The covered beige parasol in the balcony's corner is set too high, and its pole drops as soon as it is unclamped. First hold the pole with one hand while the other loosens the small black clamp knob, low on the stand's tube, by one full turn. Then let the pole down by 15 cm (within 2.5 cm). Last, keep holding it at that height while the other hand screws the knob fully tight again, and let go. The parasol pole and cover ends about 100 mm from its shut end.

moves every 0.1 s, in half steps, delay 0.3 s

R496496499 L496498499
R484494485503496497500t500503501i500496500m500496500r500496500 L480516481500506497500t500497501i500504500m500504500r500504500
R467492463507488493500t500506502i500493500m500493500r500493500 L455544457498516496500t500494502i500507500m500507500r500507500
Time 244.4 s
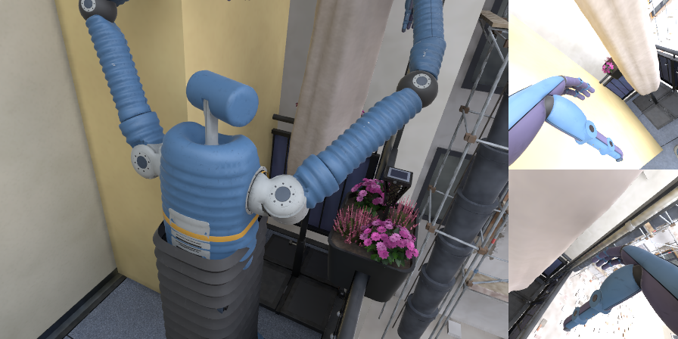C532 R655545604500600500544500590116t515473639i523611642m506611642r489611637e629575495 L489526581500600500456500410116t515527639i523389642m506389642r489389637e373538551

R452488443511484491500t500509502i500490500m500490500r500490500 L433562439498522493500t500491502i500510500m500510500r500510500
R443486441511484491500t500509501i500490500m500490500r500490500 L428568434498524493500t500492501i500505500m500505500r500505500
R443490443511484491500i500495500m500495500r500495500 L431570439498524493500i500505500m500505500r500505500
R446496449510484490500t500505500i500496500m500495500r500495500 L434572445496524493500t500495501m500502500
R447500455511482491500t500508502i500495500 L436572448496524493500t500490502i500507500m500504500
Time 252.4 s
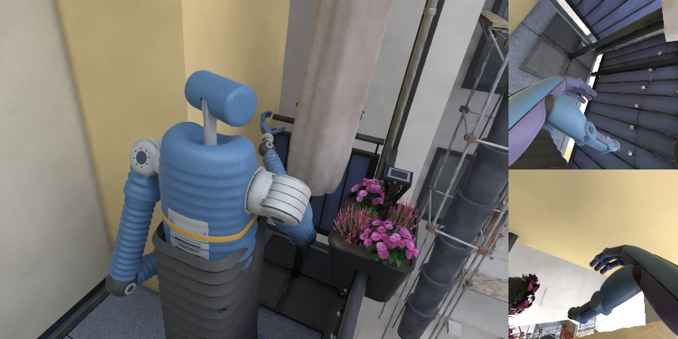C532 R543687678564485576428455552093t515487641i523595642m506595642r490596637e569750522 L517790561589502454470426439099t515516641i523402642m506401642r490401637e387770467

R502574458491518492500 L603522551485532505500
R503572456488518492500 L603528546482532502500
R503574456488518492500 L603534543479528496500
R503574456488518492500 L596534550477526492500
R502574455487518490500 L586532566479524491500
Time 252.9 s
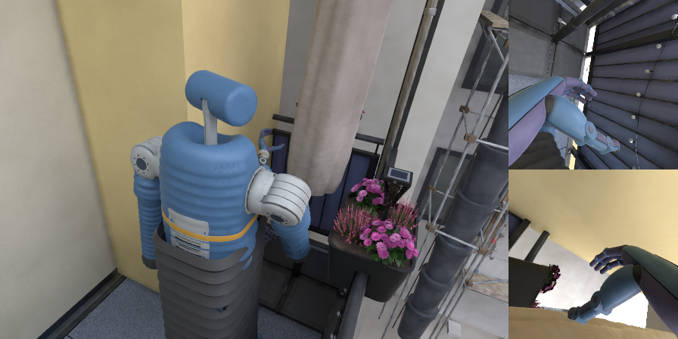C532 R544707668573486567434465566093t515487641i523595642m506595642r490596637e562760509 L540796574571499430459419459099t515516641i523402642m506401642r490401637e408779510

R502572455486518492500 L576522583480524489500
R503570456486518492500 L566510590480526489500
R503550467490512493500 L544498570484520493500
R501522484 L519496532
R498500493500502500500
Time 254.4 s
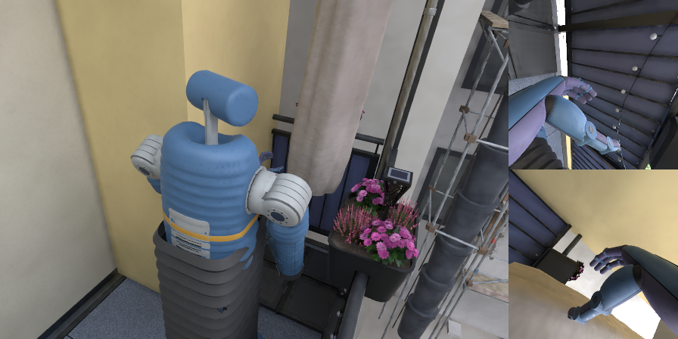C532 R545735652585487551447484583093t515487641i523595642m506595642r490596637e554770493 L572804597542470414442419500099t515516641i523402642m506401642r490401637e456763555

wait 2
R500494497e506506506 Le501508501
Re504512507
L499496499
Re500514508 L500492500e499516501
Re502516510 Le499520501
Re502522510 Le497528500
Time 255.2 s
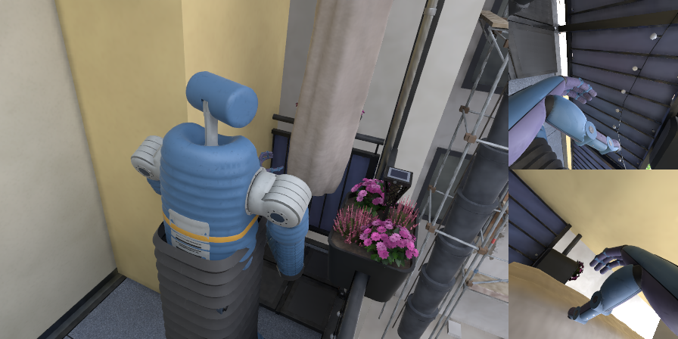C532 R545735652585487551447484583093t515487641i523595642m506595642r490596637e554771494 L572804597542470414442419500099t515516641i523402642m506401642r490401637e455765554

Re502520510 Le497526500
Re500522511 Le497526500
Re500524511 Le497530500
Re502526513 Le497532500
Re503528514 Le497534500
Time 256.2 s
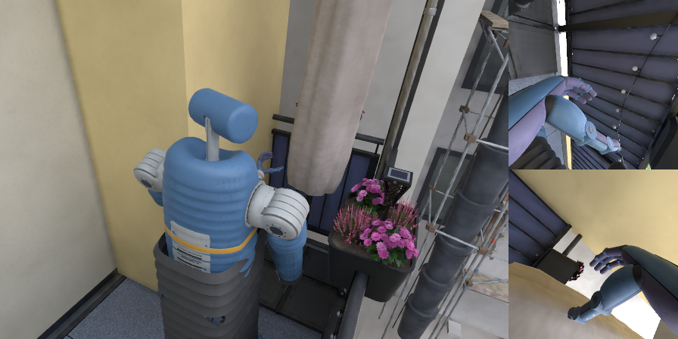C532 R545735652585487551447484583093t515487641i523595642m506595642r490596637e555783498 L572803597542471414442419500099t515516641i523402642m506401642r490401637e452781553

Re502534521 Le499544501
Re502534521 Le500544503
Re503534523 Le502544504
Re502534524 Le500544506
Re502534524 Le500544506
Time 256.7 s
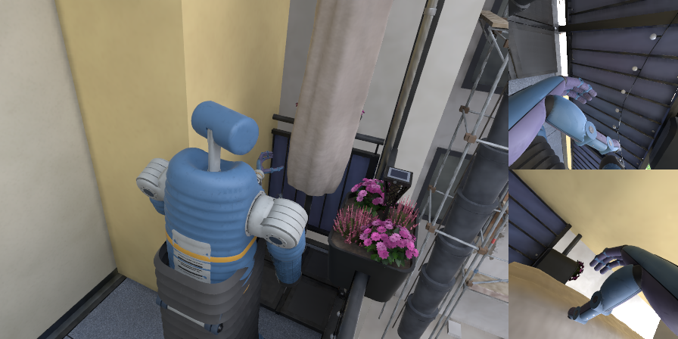C532 R545734652585487551447484583093t515487641i523595642m506595642r490596637e556792503 L572803597542471414442419500099t515516641i523402642m506401642r490401637e450793552

Re502534524 Le503544506
R500494500e501534525 L500494497e503544506
Re501534525 Le503544506
R500494497e501534525 Le504544507
Re502534527 Le506544508
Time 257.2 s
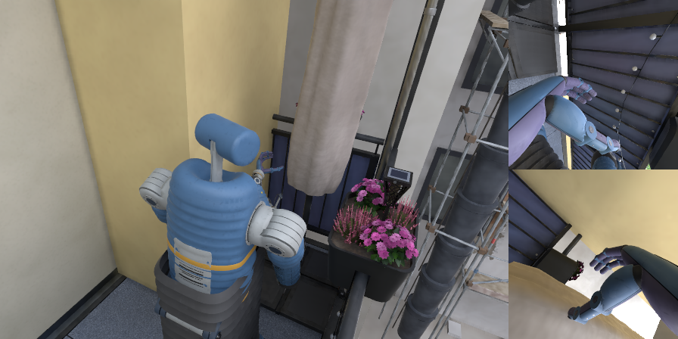C532 R545734652585487551447484583093t515487641i523595642m506595642r490596637e556802509 L572803597542471414442419500099t515516641i523402642m506401642r490401637e449805553

Re502534527 Le506544508
Re501534528 Le506544508
Re501534528 Le507544510
Re501534528 Le507544510
Re499534530 Le509544511
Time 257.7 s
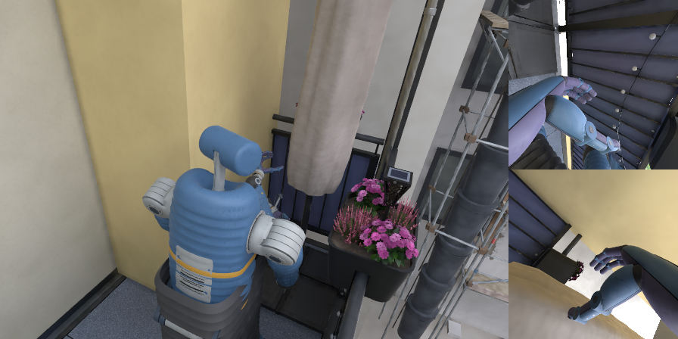C532 R545734652585487551447484583093t515487641i523595642m506595642r490596637e557811516 L572803597542471414442419500099t515516641i523402642m506401642r490401637e450818554

Re498534531 Le509544511
Re498534531 Le510544512
Re498534531 Le510544512
Re499534533 Le512544511
Re498532534 Le513544512
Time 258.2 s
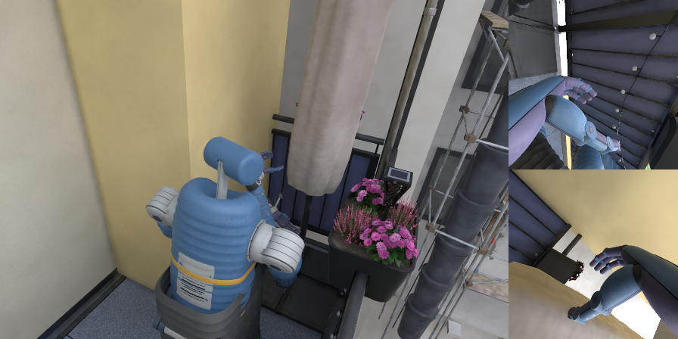C532 R546734652585487551447484583093t515487641i523595642m506595642r490596637e556820524 L572803597542471414442419500099t515516641i523402642m506401642r490401637e451830557

R500496497e498532534 Le512544514
Re498532534 Le513544515
Re495532534 Le513544515
Re495532534 Le514544514
R500498497e495532534 L499498499e516544515
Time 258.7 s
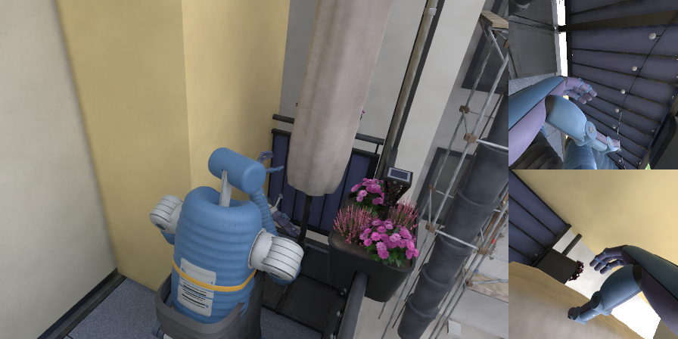C532 R545734652585487551447484583093t515487641i523595642m506595642r490596637e555829533 L572803597542471414442419500099t515516641i523402642m506401642r490401637e454842560

Re495532537 Le516544515
Re494530538 Le517546517
Re495528537 Le519542518
Re495524531 L500498497e516536515
Re495522526 Le514530511
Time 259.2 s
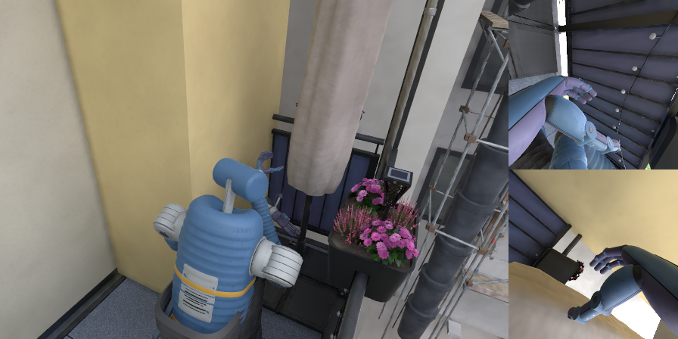C532 R545734652585487551447484583093t515487641i523595642m506595642r490596637e554837543 L572803597542471414442419500099t515516641i523402642m506401642r490401637e457854563

R500498497e496520521 Le513528510
Re499520518 Le510526510
Re498518517 L501502499e510524510
R500498497e498514514 L501500499e509520508
R500500497e497514511 Le507518507
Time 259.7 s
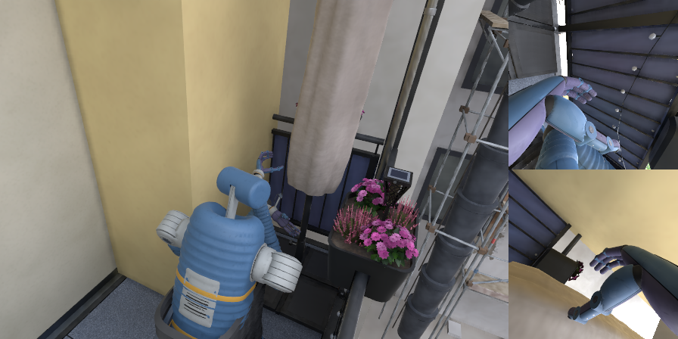C532 R545734652585487551447484583093t515487641i523595642m506595642r490596637e552842553 L572803597542471414442419500099t515516641i523402642m506401642r490401637e461864567

Re499512510
R501502499 L500502497
Re500510503 Le503510503
hold
hold
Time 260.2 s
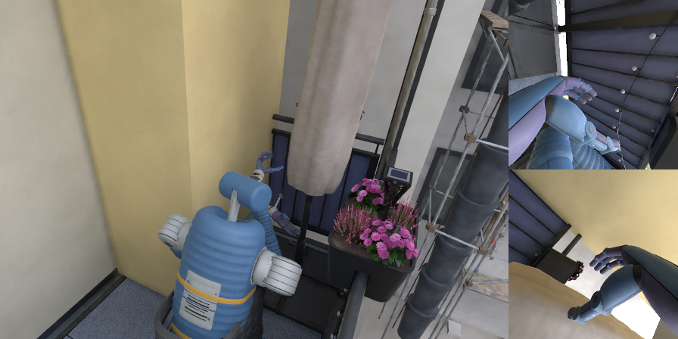C532 R545734652585487551447484583093t515487641i523595642m506595642r490596637e550845558 L572803597542470414442419500099t515516641i523402642m506401642r490401637e464869570

hold
L501498499
hold
hold
hold
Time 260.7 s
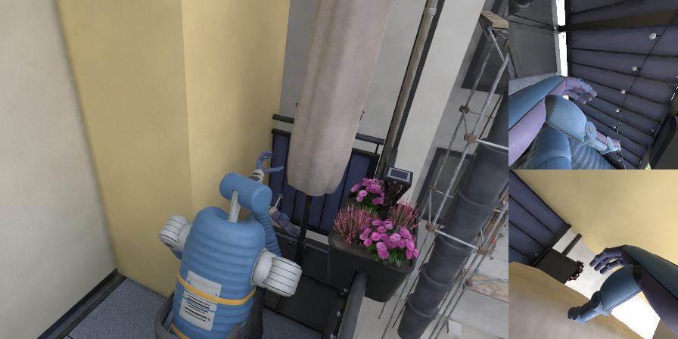C532 R545734652585487551447484583093t515487641i523595642m506595642r490596637e550846559 L572803597542470414442419500099t515516641i523402642m506401642r490401637e464870570

R503504494 L500504508501498496500
R505526486496500502500 L502520544502494483500
R509550481493498502500 L505538576502492472500
R512558478490498502500 L505548588503490467500
R515558476490500502500 L502550585505488466500
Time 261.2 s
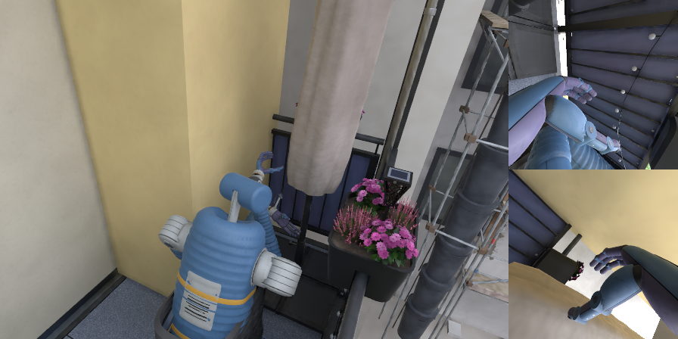C532 R545735652585487551447484583093t515487641i523595642m506595642r490596637e550846558 L572803598542470414441419499099t515516641i523402642m506401642r490401637e464870570

R516556474492500503500 L499552582506486467500
R518560476490500504500 L495558581508484469500
R516560477490498504500 L489562578509484470500
R516558477490498502500 L483564573511482471500
R519556477492500500500 L480568567514480474500
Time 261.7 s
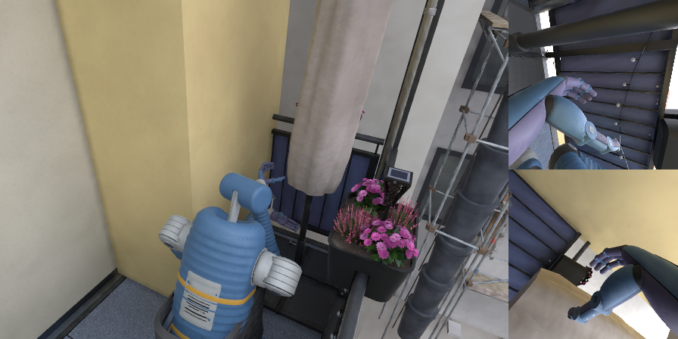C532 R549750647585493553447490584093t515487641i523595642m506595642r490596637e553856548 L572816620540462416421440489099t515516641i523402642m506401642r490401637e465870570

R521554481493500502500 L479572563515480476500
R524554484493498502500 L483576558518478478500
R526552484493498502500 L493580554519476483500
R532548486493500502500 L504582548522476488500
R538542492494500500500 L512584542525476491500
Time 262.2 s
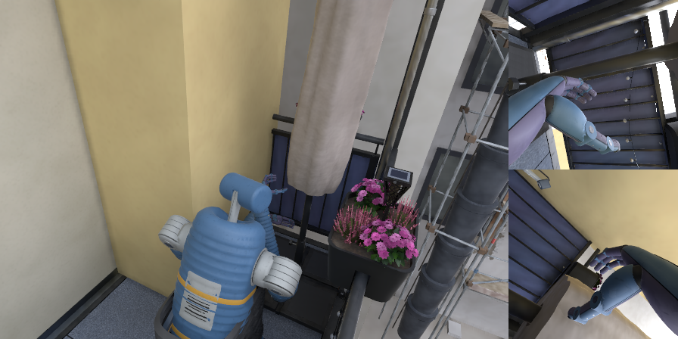C532 R554767641584498554446496584093t515487641i523595642m506595642r490596637e557864535 L568834640543461419411465470099t515516641i523402642m506401642r490401637e464871570

R545538496 L516586535527476495500
R548532499497498500500 L518588531527478498500
R552524500 L516588529528478499500
R557518501499500499500 L513588529530476501500
R562512504 L511590527528476502500
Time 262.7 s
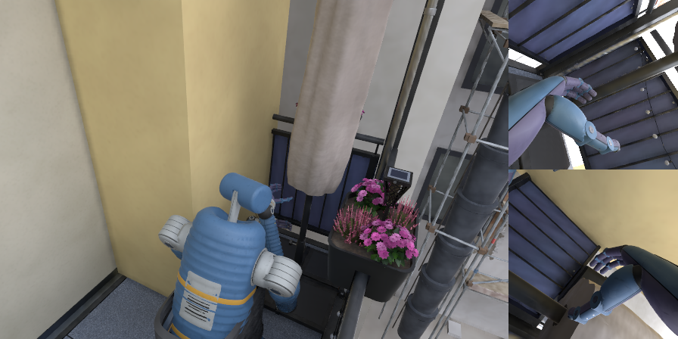C532 R563780639583502555445500583093t515487641i523595642m506595642r490596637e564870523 L569858653557473422418484445099t515516641i523402642m506401642r490401637e466870571

R565504504501500499500 L509590525528478502500
R568494504504500498500 L508590527528478502500
R558490503504500498500 L506578522526480502500
R533492501 L503542511514488502500
hold
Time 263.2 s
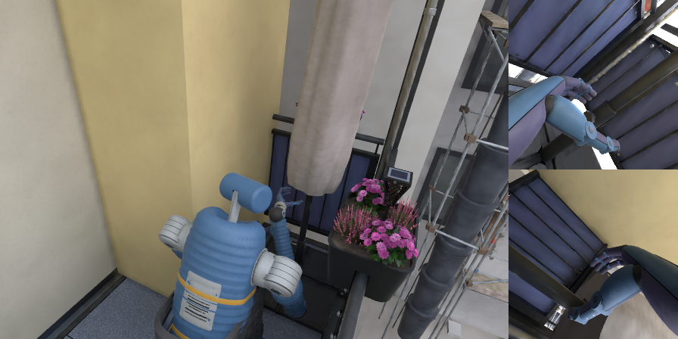C532 R579785641583502556444501583093t515487641i523595642m506595642r490596637e577870516 L573884662572493431431500428099t515516641i523402642m506401642r490401637e468868572

hold
hold
R506496503t500501503i500498500m500498500r500497500 L501496499506500497500t500498500i500503500m500502500r500502500
R524488515t500504501i500495500m500495500r500495500 L507494493517500491500t500496502i500505500m500505500r500505500
R540482527t500506499m500495500r500495500 L512492490528500485500i500505500m500505500r500505500
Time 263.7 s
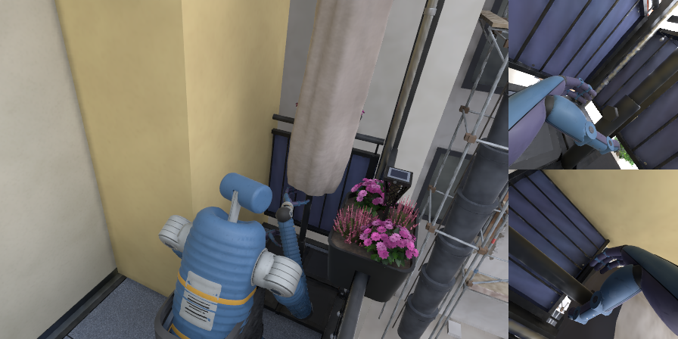C532 R587784641583500556444500583093t515487641i523595642m506595642r490596637e582869515 L574896665578502438438508422099t515516641i523402642m506401642r490401637e469868573

R547480531t500505498i500495500m500495500r500495500 L514492488532500484500i500505500m500505500r500505500
R546482530i500495500m500495500r500495500 L514492488532500484500t500498500i500505500m500505500r500505500
R540482524i500495500m500495500r500495500 L514494488531500482500t500495498i500505500m500505500r500505500
R530486520t500504499i500495500m500495500r500495500 L512492490531500482500i500505500m500505500r500505500
R519488512t500504500i500495500m500495500r500495500 L511492491534500482500i500505500m500505500r500505500
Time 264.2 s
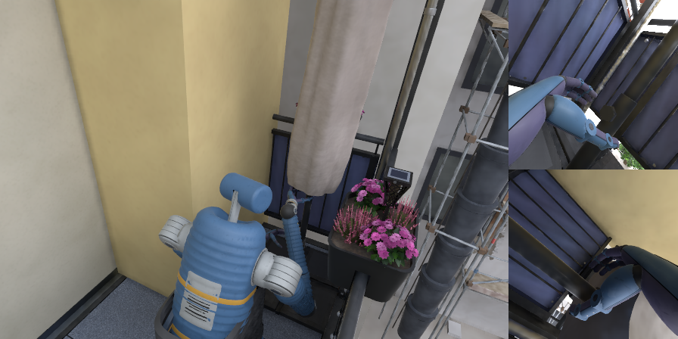C532 R594782647583500555445500583084t515491644i523590642m506590642r490590637e588865518 L577895664579506439440527425090t515512643i523408642m506407642r490406637e472866573

R510492507t500504500i500495500m500495500r500495500 L510494490534500482500i500505500m500505500r500505500
R504494504t500504500i500495500m500495500r500495500 L510494490532502484500t500495499i500505500m500505500r500505500
Rt500505501i500495500m500495500r500495500 L511494491532502484500t500495501i500505500m500505500r500505500
Rt500505501i500495500m500495500r500495500 L511494494532500484500t500495501i500505500m500505500r500505500
R497496497t500505501i500495500m500495500r500495500 L507496493531500482500t500496501i500505500m500505500r500505500
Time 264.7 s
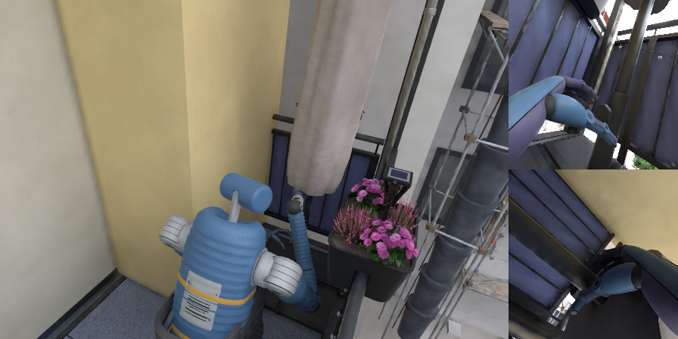C532 R602779652583500555445500583071t515496642i523582642m506582642r490582637e593861521 L580895661580512442447557438078t515508641i523416642m506415642r490414637e477863576

Rt500505501i500495500m500495500r500495500 L506494494531500482500t500496501i500505500m500505500r500505500
Rt499500500i500495500m500495500r500495500 L504494496528500485500t499496501i500505500m500505500r500505500
Ri500495500m500495500r500495500 L501494499517500491500t499496500i500505500m500505500r500505500
Ri500495500m500495500r500495500 Lt500496500i500505500m500505500r500505500
Rt500499500i500495500m500495500r500495500 Lt500496500i500505500m500505500r500505500
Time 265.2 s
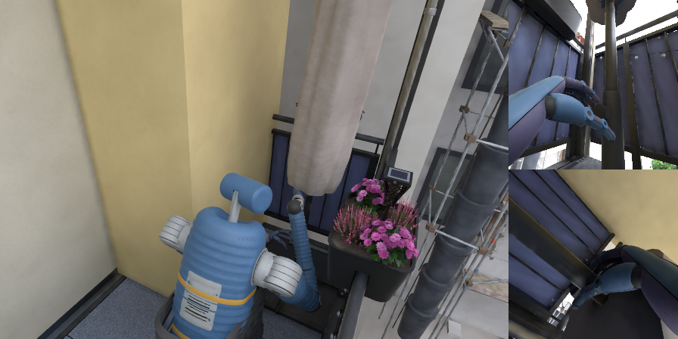C532 R602779652583500556444500583056t515503643i523574642m506574642r490574637e593861521 L583895660583517446457580459063t515502643i523424642m506423642r490422637e480858582

Ri500495500m500495500r499500500 Lt500495501i500505500m500505500r500505500
Rt500504500i500498499m500499499r500499500 Lt500495501i500499500m500505500r500505500
R500492497t501519503i499491497m500496498r500497499 Lt500495501i500499500m500499500r500505500
R500488497t501533503i498484494m500492496r500495499 Lt500496500m500499499r500505500
R499482499t501538502i498479493m500488496r500494498 Lt500496500r500505500
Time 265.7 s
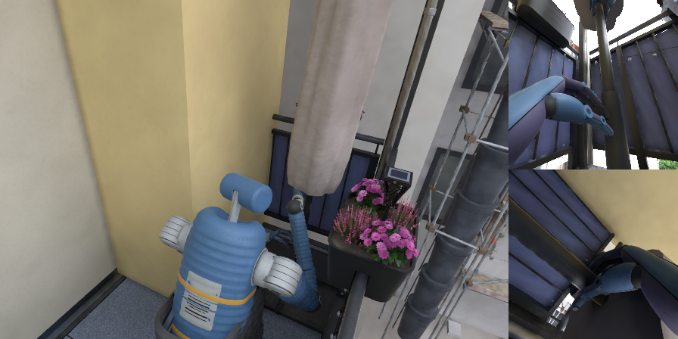C532 R602779652583500556444500583051t515501643i523567643m506567643r489568638e593861521 L583895660583517447460585465049t515495644i523431642m506430642r490430637e481857584

R499478499i498479492r500493498 Lt500496500r500505500
R499474499t499534499i497477492m499486495 Lt500495500r500505500
R499468499t500536498i497479493m499488496r500495498 Lt500495500r500505500
R499464499 Lt500499500r500505500
R499462499 Lt500489501i499508498m500503499r500493500
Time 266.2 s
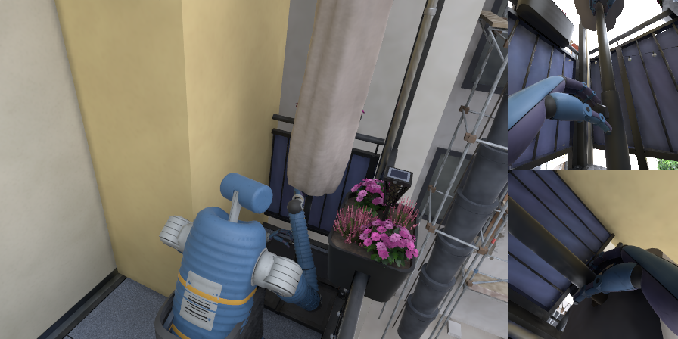C532 R602778652583501556444501583041t517510646i524567642m506567642r490568638e594861522 L583895660583518447460585465043t515488644i523429642m506429642r490438637e481857584

R497462500 L498494496t501474501i498515496m500507498
R497462500 Lt502459498i498521493m500510497
Lt502460497
Lt502461496i498520493m500511496
Lr500501500
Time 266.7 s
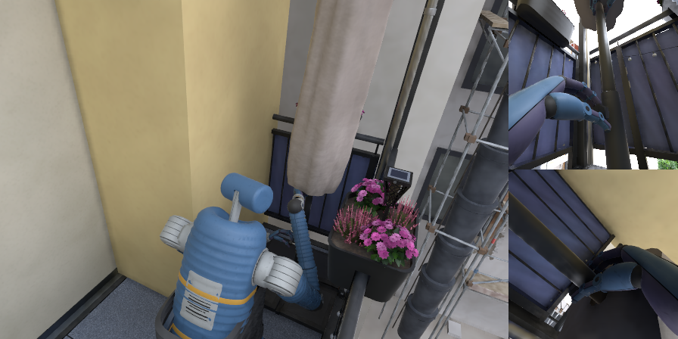C532 R602778652583499556444503583042t521510646i526567642m506567642r490568637e596860522 L583895660583518447460585465038t515484645i523431642m506431641r490437637e481858583

Lm500511497
hold
L500496497487502507500
L500498500460502522500
L500498500439500533500
L501500501429498537500t507462498m499512496
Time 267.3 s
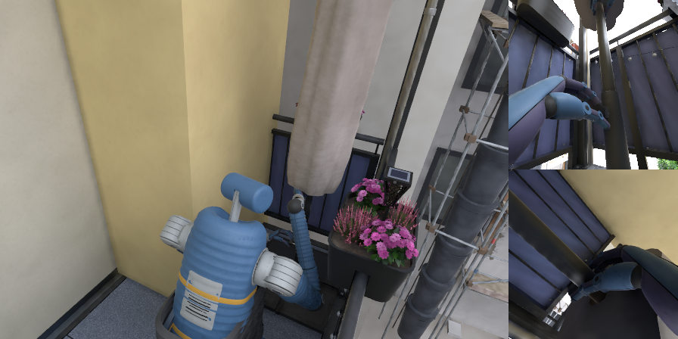C532 R602777652583498556444504583042t523510646i526567642m506567642r490568637e596859522 L583895660583518447459584464036t514482644i523432642m506431642r490436637e481858583

L501502501426498540500
L501502501426500540500
L500504500426500540500t508462497
L500504500426498540500
L501504499426498540500
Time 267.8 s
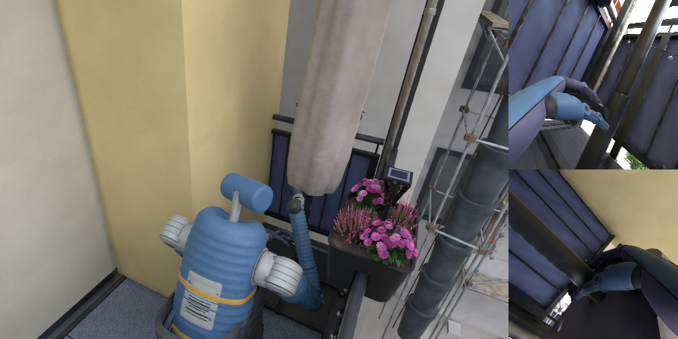C532 R602777652583498556444504583042t523510646i526567642m506567642r490568637e596859522 L583894660579508439440536428035t512481645i524432642m506430642r490436637e477865572

L500506497426498540500
L500506497426500540500t508461497i497519494
L498506496426500540500
L498506496425500541500
L498504496425500541500
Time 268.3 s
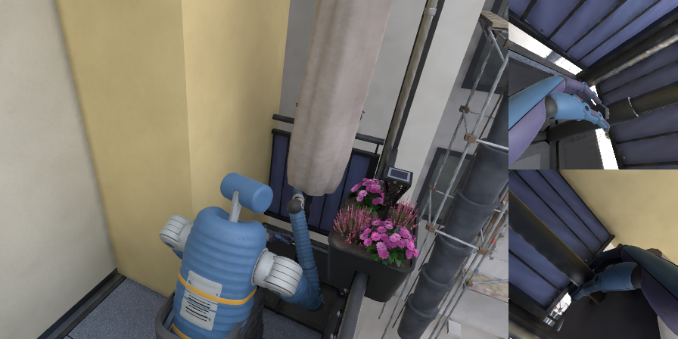C532 R602777652583498556444504583042t523510646i526567642m506567642r490568637e596859522 L583894660579492439441464428036t513482645i524432642m506431642r490436637e470869568

L498504496426502540500
L497504494427502541500
L497504492426502543500
L497504492425502541500
L497504492426502540500
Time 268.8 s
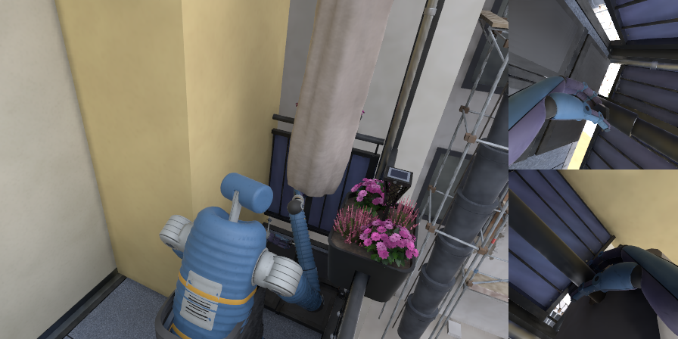C532 R602779652583498556444504583042t524510646i526567642m506567642r490568637e596860521 L583894660584480449462411473035t514483645i524433642m505432642r490436637e467868573

L497504492427502541500t508460497m500509497
L496502490426502543500
L496502490426502540500
L497502492448502528500
hold
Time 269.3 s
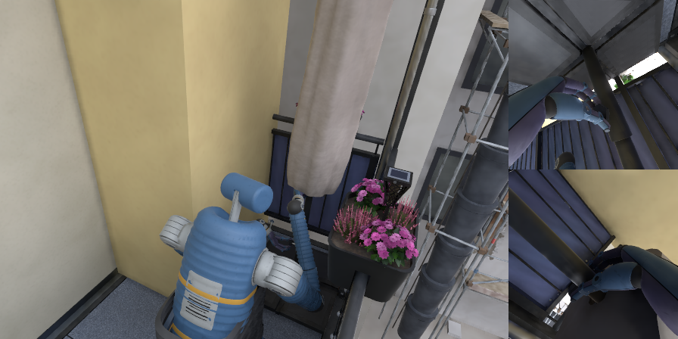C532 R602778652583497556444504583042t524510646i526567642m506567642r490568637e596860521 L584894660590479462491405531035t514483645i524433642m505432642r490436637e471863582

hold
Lt507466498i497515495m500508497
Lt503486501i499506498m500503499
Lt500500501i500499500m500499500
Lt500500501r500499500
Lt500498500i500498500m500498500r500498500
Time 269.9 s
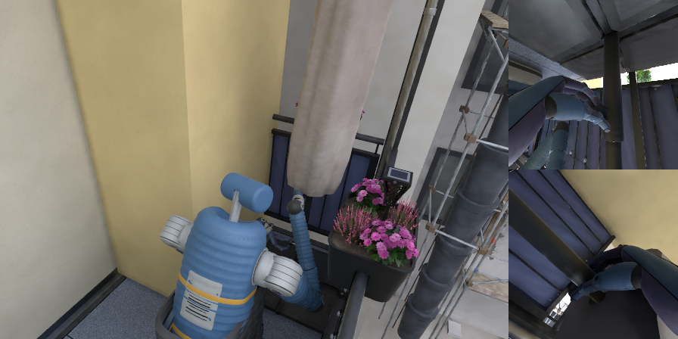C532 R602779652583498556444504583042t524510646i526567642m506567642r490568637e596860521 L584894660593483469507422562036t515484644i524433642m505432642r490436637e475858587

Lt501497500i500498500m500498500
Lt501498500i500497500m500497500r500497500
Lt501502500i500494500m500494500r500493500
Lt501504500i500494500r500490500
hold
L499494499501500499500t501502500i499498501
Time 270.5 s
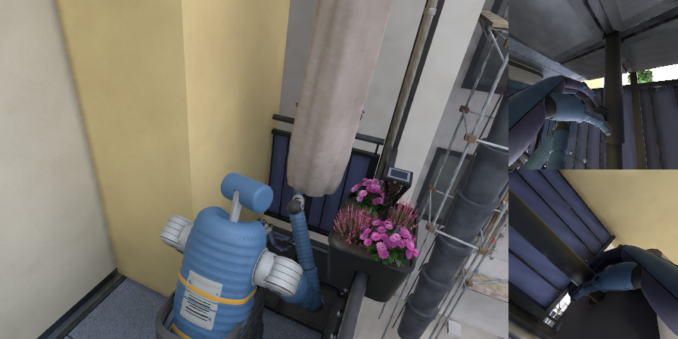C532 R602778652583497556444504583042t524510646i526567642m506567642r490568637e596860521 L583895660593484468508423563044t514490644i524431642m505430642r490433637e475858586

L499494499524500487500
L499496501552500472500t500500499m501500500
L499496501568500463500t500499500
L499494501573500461500
L499494501573500461500
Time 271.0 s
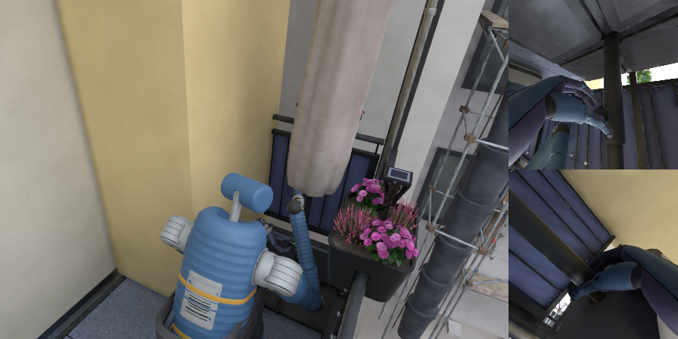C532 R602778652583497556444504583042t524510646i526567642m506567642r490568637e596860521 L584895660593483467505418558054t515494644i523424642m505425642r490423638e474859585

L500494503571498463500
L501494501570498462500
L500492500571500460500
L499492501573500461500
L499492501571498460500
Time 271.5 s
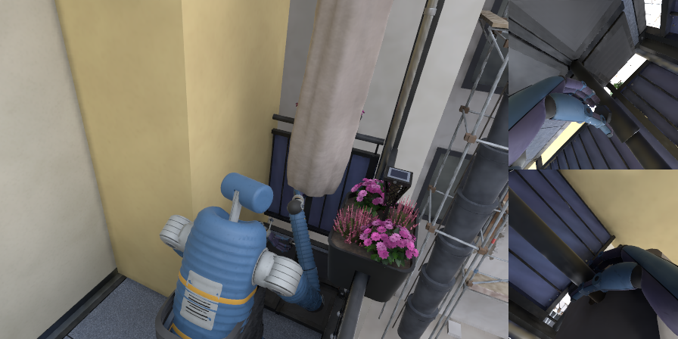C532 R602778652583497556444504583042t524510646i526567642m506567642r490568637e596860521 L583895660586480453475403496053t515493644i523424643m506425642r490423638e468866577

L500492500571498460500
L500492500571500460500
L500490500573500461500
L500490500573500461500
L499490499571500460500
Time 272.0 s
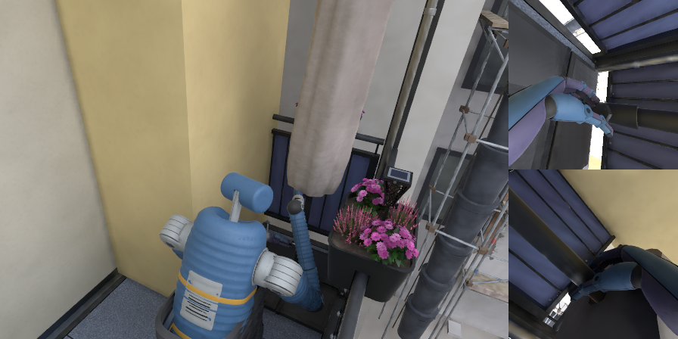C532 R602778652583497556444504583042t524510646i526567642m506567642r490568637e596860521 L583895660580487442447440440053t515493644i523424643m506425642r490423638e468870569

L499488499571500460500
L498492496573498461500
L499490499573498461500
L500490497573500461500
L497490497573502461500
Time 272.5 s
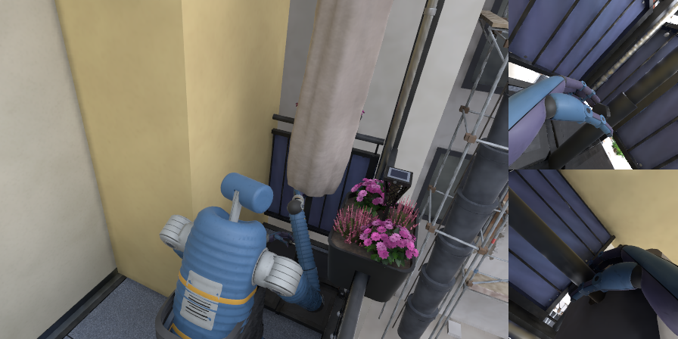C532 R602778652583497556444504583042t524510646i526567642m506567642r490568637e596860521 L583895660578502438438510422053t515493644i523424643m506425642r490423638e474867569

L497490497573502461500
L499490499563500466500
L499490499535500481500
L497492497513500495500
L497494497503500500500
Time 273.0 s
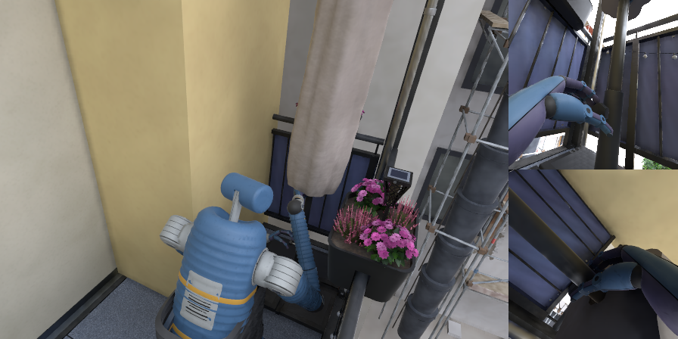C532 R602778652583498556444504583042t524510646i526567642m506567642r490568637e596860521 L583895660582516444453574452053t515493644i523424643m506425642r490423638e480860580

hold
hold
Lt500498500i500503499m500502500r500503500
Lt500495500i500506499m500504500r500505500
Li500505500m500504501r500505500
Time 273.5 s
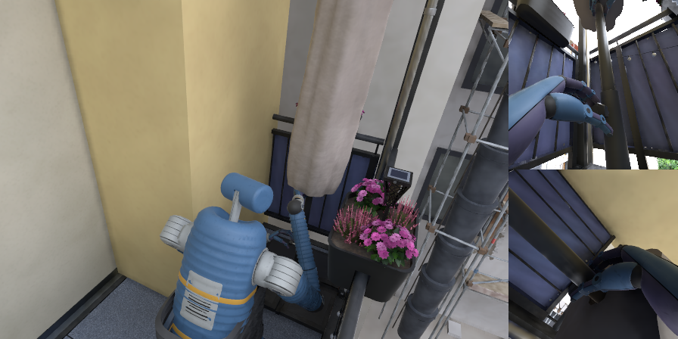C532 R602779652583498556444504583042t524510646i526567642m506567642r490568637e596860521 L583895660583518447460585465053t515493644i523424643m506425642r490423638e481857583

Lt499495500i500499500m500504500r500505500
L499492499t499495500m500499500r500505500
Lt500495500i500499500m500499500r500505500
Lt500495500r500505500
Lt500491501i500505499m500504499r499500500
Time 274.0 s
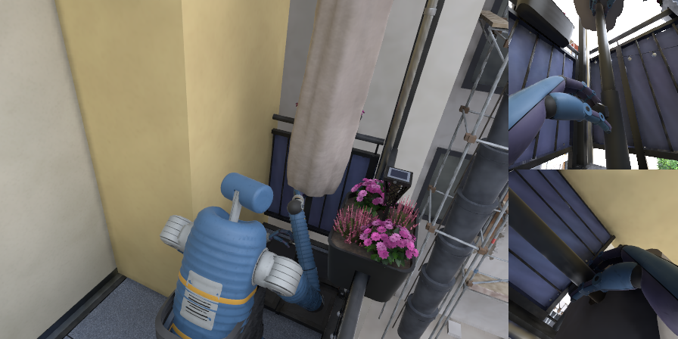C532 R602778652583497556444504583042t524510646i526567642m506567642r490568637e596860521 L583895660583518447460585465043t515486644i523427642m506428642r490430638e481857583

Lt501477501i499513497m500509498r500498500
Lt502462497i498520494m499512496
L499490499493500504500t502461496i498519494m499512496
L501492499466500518500t503461496i498520494m500513496r500501500
L501492501441500530500
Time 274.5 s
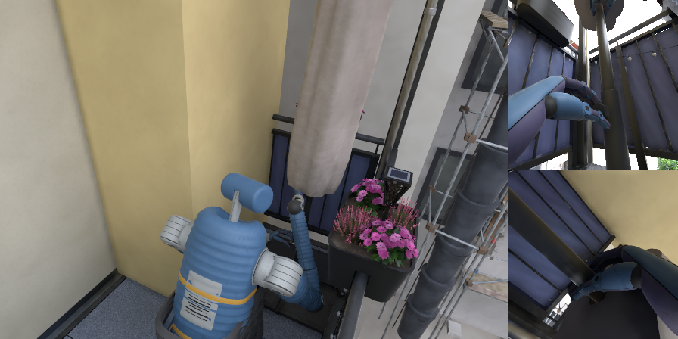C532 R602779652583497556444504583042t524510646i526567642m506567642r490568637e596860521 L583896660583518447460585465037t515481645i523428642m506428642r489433638e481857583

L501494501430500536500t506462497
L503496503427500539500t507463496m499515495
L503496503427498539500
L501498501427498539500t508462496
L501500501429500540500
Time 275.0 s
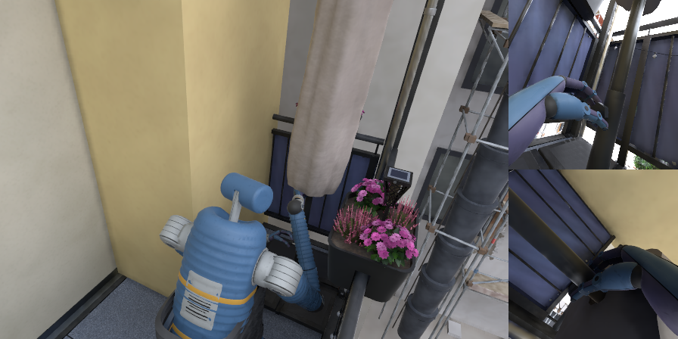C532 R602778652583497556444504583042t524510646i526567643m506567642r490568637e596860521 L583895659579511440444553436036t512479645i525429642m507427642r490433638e479863575

L501500501429500540500m499513496
L501500501427498539500
L500500500426498540500
L500500500427500541500t507460497m499510497
L500502500429500540500
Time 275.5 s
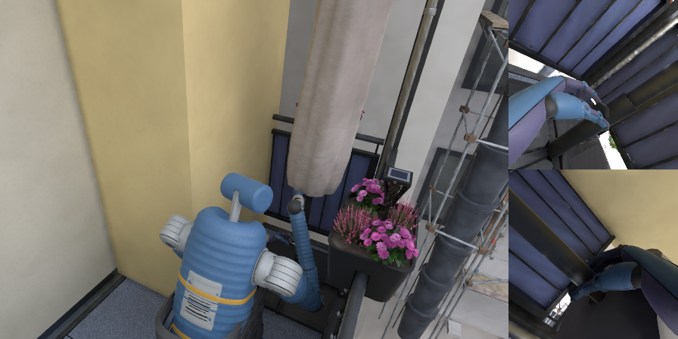C532 R602779652583498556444504583042t524510646i526567643m506567642r490568637e596860521 L583895659578496438438483423035t514481644i525430642m506430641r490433638e472869568

L500502500429500540500
L500504497427500541500
L500504497427500541500
L498504496427500541500t509459496i496516495m500507497
L498504496427502541500
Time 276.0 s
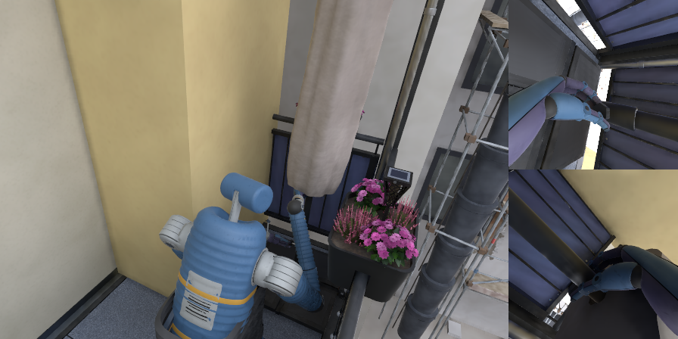C532 R602779652583498556444504583042t524510646i526567643m506567642r490568637e596860521 L583894660582483445454423456035t513482645i525432641m505432642r490433638e467869570

L497504494427502541500
L497502494427502541500
L497502494432502537500
L497502494440502534500
L496502493448502531500t511457497i497514496m501506498
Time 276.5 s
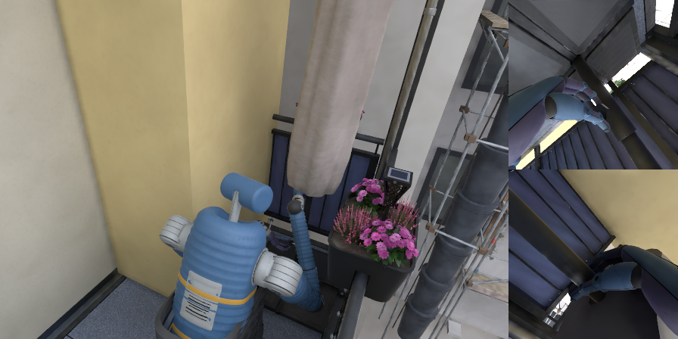C532 R602779652583498556444504583042t524510646i526567643m506567642r490568637e596860521 L583894660589479459485403517036t513484645i524433641m505433641r490433638e469865579

L496502493457502525500
L496502493471502516500
Lt504458496i497516495m500508497
hold
hold
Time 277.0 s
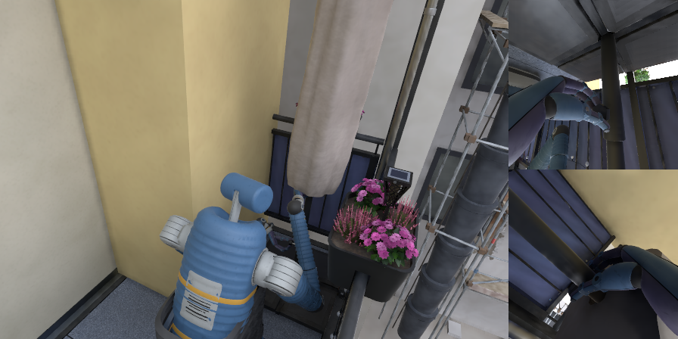C532 R602779652583498556444504583042t524510646i526567643m506567642r490568637e596860521 L583894660593482468505419559035t513483645i524433641m506432642r490433638e474859586

hold
R497456500
R497462500
R497474500
R497486500506502508500
R497496500 Lt507458496
